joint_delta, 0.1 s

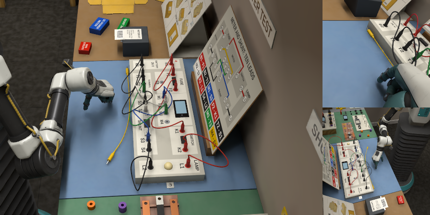R joints -18 26 121 8 -69 51, 365 -333 31, 7 21 -98, 85 -53 -6, 62, tips 15 -5 124, 15 99 125, 6 44 75, -10 40 66, -22 39 59. Torso joints 462. Base. Camera -709 -829 1131, 70 17 -69, 26 -96 3

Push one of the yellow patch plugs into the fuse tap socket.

R594460427517504434500t500499500i500500500m499500500r500500500l500500500 B500500500
